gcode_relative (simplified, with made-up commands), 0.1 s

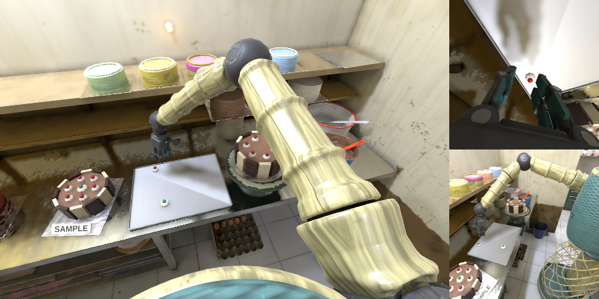R 894 46 940, 15 16 -98, -68 73 2, 41. Base. Camera 129 -27 1640, 69 -24 -69, -32 -95 0

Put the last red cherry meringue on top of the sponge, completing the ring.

G91 G1 X4.5 Y14.6 Z-11.9 A-0.4 B-0.1 C0.2 S41.3
